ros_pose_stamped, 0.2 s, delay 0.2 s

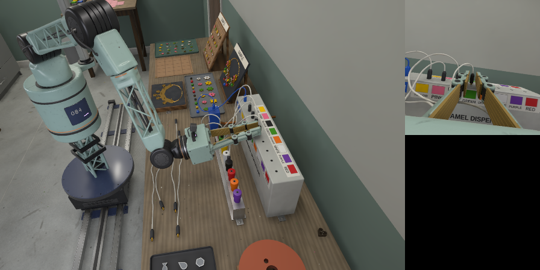R 1083 203 215, 68 72 17, 73 -69 0, 21. Camera 1434 -450 844, -51 55 -66, 77 63 -7
pose: {position: {x: 1.0827, y: 0.2030, z: 0.2147}, orientation: {x: -0.590, y: -0.256, z: -0.704, w: 0.302}}
gripper: {position: 0.0210}

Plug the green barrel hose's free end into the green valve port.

pose: {position: {x: 1.0845, y: 0.2050, z: 0.2164}, orientation: {x: -0.624, y: -0.271, z: -0.674, w: 0.288}}
gripper: {position: 0.0211}
